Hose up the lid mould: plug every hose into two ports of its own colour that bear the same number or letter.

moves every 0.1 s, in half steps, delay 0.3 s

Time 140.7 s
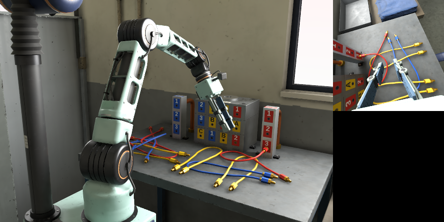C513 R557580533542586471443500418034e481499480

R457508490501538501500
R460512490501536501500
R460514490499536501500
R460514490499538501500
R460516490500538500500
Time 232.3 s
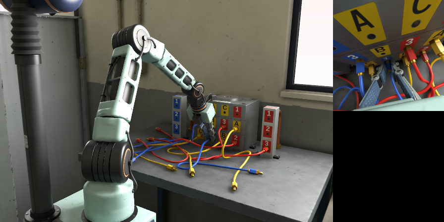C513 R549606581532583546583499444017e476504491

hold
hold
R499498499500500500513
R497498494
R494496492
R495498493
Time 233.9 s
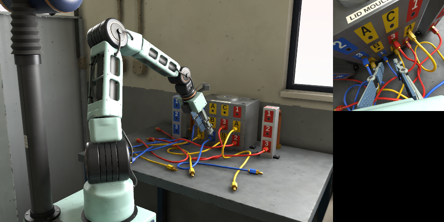C513 R542592571543583534562500422034e458501487

R481468464497540500500
R484478461499540501500
R484484461499538501500
R486490460497538500500
R488496459497538500500
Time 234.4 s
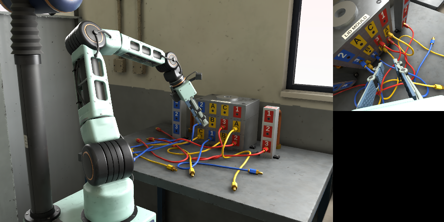C513 R537581561552584517531500405034e442503487

R488502459499538501500
R488506459500538500500
R490508458500538500500
R488510457499538501500
R490512458499538501500
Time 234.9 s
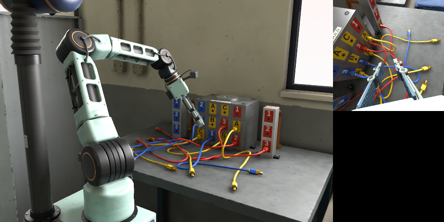C513 R533579550554584498496500400034e434509490

R490516458499538501500
R490518458500538503500
R490518458501538501500
R491520459500538500500
R491522459499538501500e498528528
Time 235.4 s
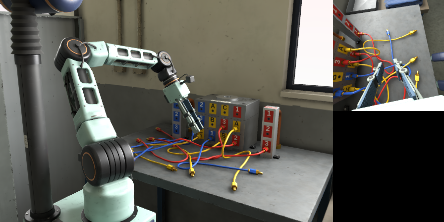C513 R530583539549585479461500408034e429515496

R491522459499538501500
R490522461500538500500
R490522464501536501500
R491522465501536501500
R492522468501538501500
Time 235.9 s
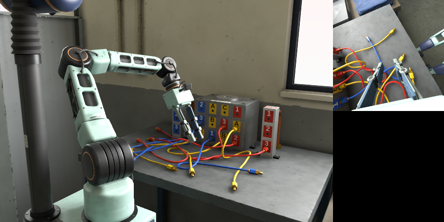C513 R528589528538585464431500428034e429521502

R492524468500538500500
R492524471500536500500
R492522473501536501500
R495520479501536501500
R496520480500534500500
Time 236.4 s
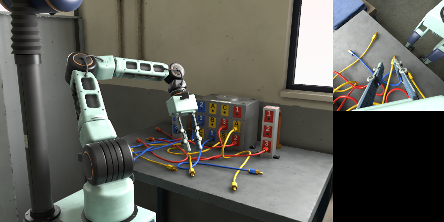C513 R525595518523586454410501456034e432526508

R497520486500526500500
R497516489501520501500
hold
R499502499
R499500501500500500500
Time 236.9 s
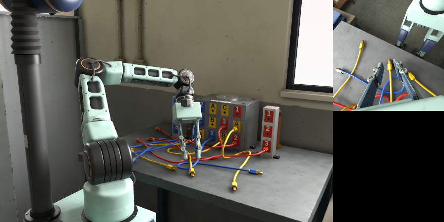C513 R524601513509586450401501485034e437531513

hold
R501504501500502500500
R503522503500506500500
R505540507500512500500
R506544511500514500500
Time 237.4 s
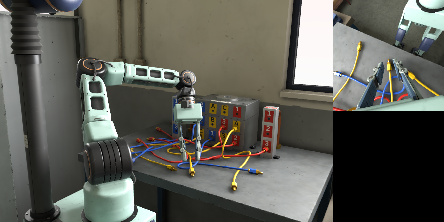C513 R524601513507587450401501488034e438531514

R505536510500514500500e518530522
R502528507
R500518503
R500508500
hold
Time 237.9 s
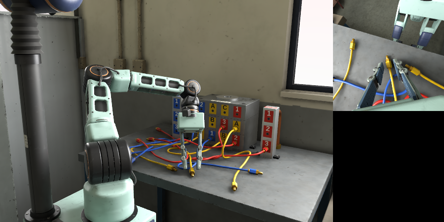C513 R525611514501586449400501499034e442537519

hold
R500500500500500500466
hold
hold
hold
hold
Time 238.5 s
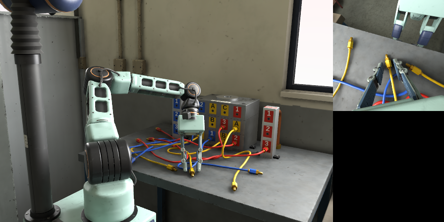C513 R525613515501586450400501499033e443539519

hold
hold
hold
hold
hold
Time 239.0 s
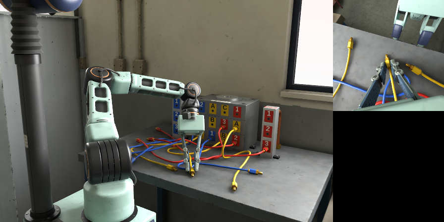C513 R525613515501586450400501499017e443539519

R502482504500492500500
R503464511499482499500
R505450515499476499500
R506446517497470500500
R508442521499466501500
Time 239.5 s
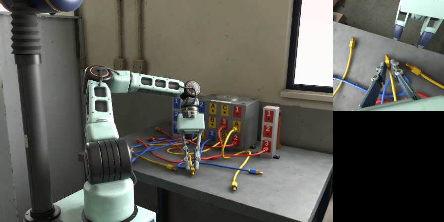C513 R525610515503586450400501494017e442538519

R508444524499464499500
R508450527499462499500
R508456527497462500500
R510462528497462500500
R510466531500462500500e484484479
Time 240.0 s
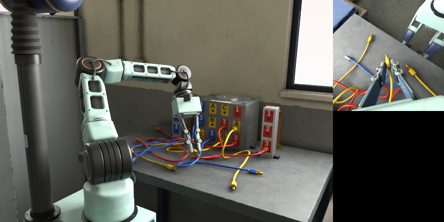C513 R527595521519585452406501465017e437530513

R508472532500464500500e484486479
R508474532499464499500
R510478534499462499500
R510482534501462499500
R510484534501462499500
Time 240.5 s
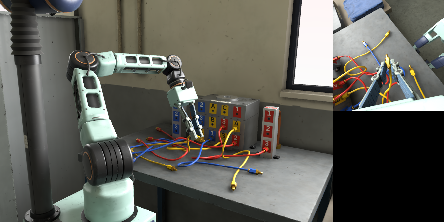C513 R529586529535585460425500434017e433525507

R510486534499462499500
R509490535499462499500
R507492536501464499500
R507492536501464499500
R510494536500462500500
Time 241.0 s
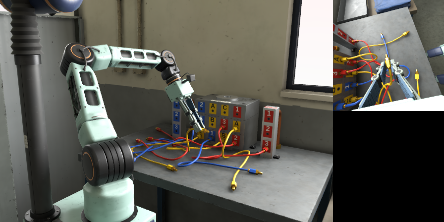C513 R532581539548584474453500412017e431519501

R510498536500462500500
R510500536501462499500
R507500536501462499500
R509502535501462499500
R509506535501462499500
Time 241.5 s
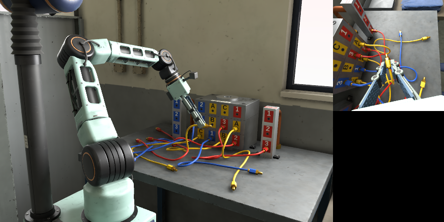C513 R535580549555583492486499401017e432513495

R509506535501462499500
R508508532501464499500
R508510532500462500500
R508512532500462500500
R510512531503462500500
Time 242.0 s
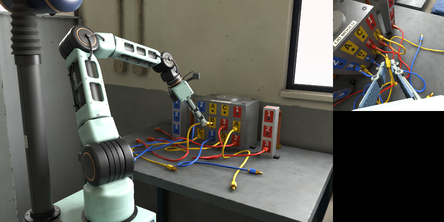C513 R537581558556582512522499402017e437506488

R510514528503462500500
R510516525501464499500
R510516525501464499500
R509518522501464501500
R511516518501464501500
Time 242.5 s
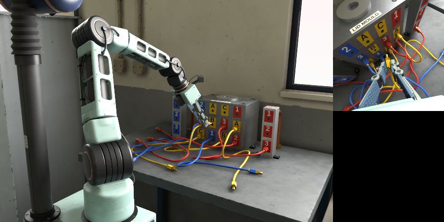C513 R540585566549581531555499416017e449500483

R509512517503468500500
R509508514501474499500
R509506511501480499500
R510502512500488500500
R512500514
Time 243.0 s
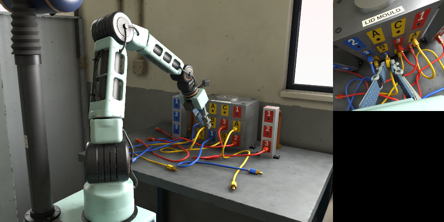C513 R543589572537581546578499438017e464496479

R511502518
R511502518
R511500515
R510498512
R507498510
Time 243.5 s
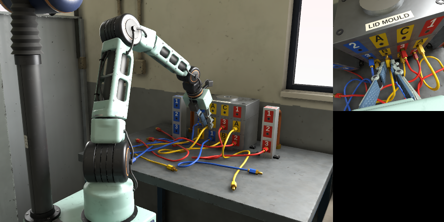C513 R546590576534581548583499444017e469497480

R506498508503500500500
hold
hold
R511498515
R517498523
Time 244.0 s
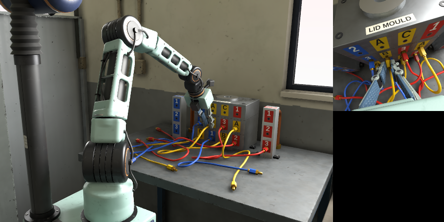C513 R547590577533581548583500444017e470498483

R518498528
R524498533
R526498537
R526496537
hold
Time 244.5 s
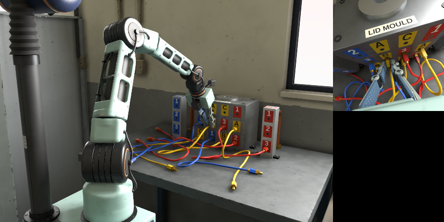C513 R548591579532583546583500444017e471500485

R520496529
R511496515
R502496504
R497496497
R495496493
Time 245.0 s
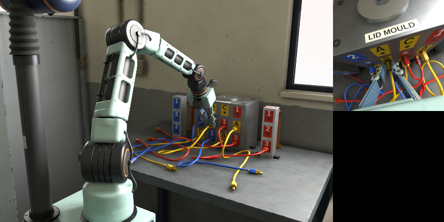C513 R549591580531583546583500444016e473501487

R494496492
hold
hold
R499498499500500500500
hold
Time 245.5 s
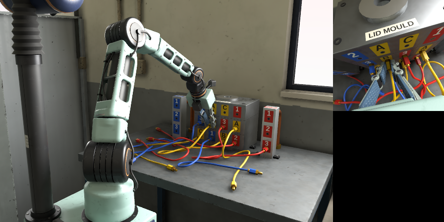C513 R549591580534581549583500444016e472499484

hold
hold
R500498500
hold
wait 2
R500500500
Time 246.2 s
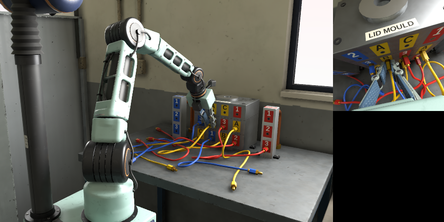C513 R549591580534581549583500444016e472500485

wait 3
R500500500500500500513
R497498497
R494496492
hold
R497498497
R494480497497498500500
R486458498497496500500
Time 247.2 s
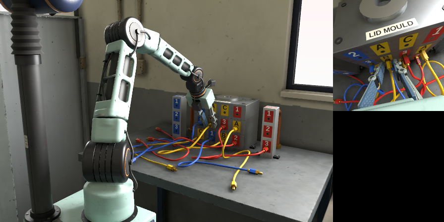C513 R548590579534581549583500444030e471499484

R469452504499494501500
R448460512499492501515
R429468521497488500500
R418478528496486502500
R410488536497484503500
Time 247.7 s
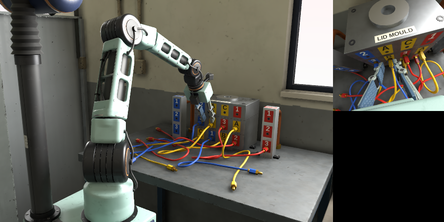C513 R544583579532581549584500446030e469497480

R404496539499484501500
R404506545497482500500
R407514551499480501500
R412522557497478503500e482516532
R419524559497478503500
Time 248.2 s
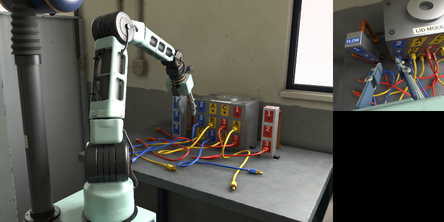C513 R522578587525583551591499458045e464496477

R424530568497478500500
R437532575499478501500
R450534584499478501500
R463538591499478501500
R476540592499478501500
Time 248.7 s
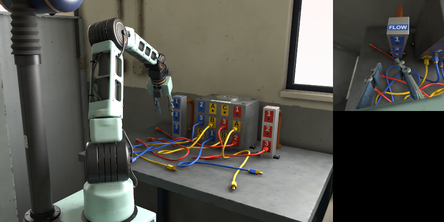C513 R498584603514584552597499476045e459501487

R488538592500478500500
R501538591500480500500
R509536582500482500500
R514534570500484500500
R514528556500488500500
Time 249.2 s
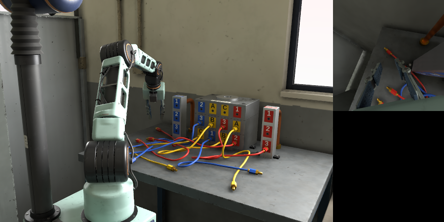C513 R489594627502586551600499496045e464517508

R508516532
R503504511501498501500
hold
hold
R500520497
